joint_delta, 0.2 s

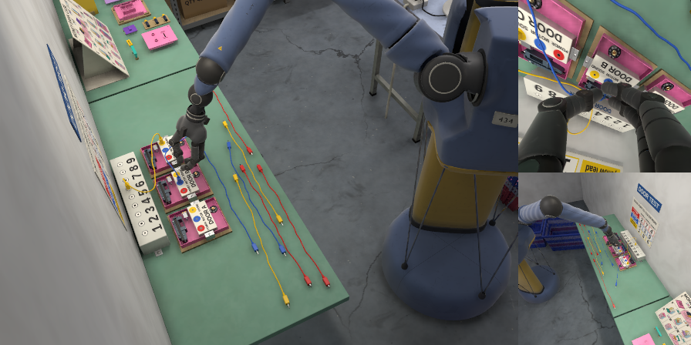R joints 38 134 -85 106 -23 7 18, 194 -1027 114, 29 -32 -90, 51 85 -14, 2, tips 0 -15 173, 15 3 170, -15 17 177. Torso joints 608. Base. Camera 1211 -520 1375, -61 -15 -78, -14 99 -8

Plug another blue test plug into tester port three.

R454528530478450589449512t500495503i500513507m500503500 T499 B500500500
